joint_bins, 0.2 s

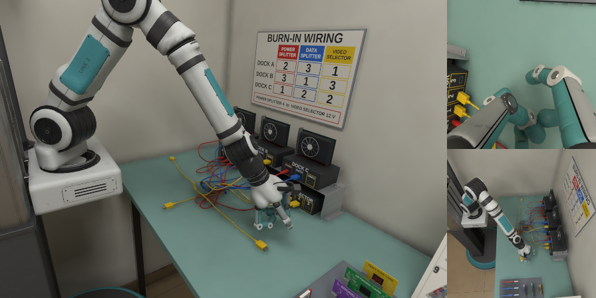R joints 41 29 118 -83 -4 -94, 524 -384 868, 46 -32 -83, -59 59 -56, 39, tips 0 28 100, 22 -7 147, 16 22 108, -16 22 108, -22 -7 147. Torso joints 633. Base. Camera 16 -758 1305, 56 75 -36, 81 -58 6

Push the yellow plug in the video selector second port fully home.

135 139 116 103 97 116 62 128 128 128 128 128 128 128 128 128 128 128 128 128 128 128 128 128 128 128
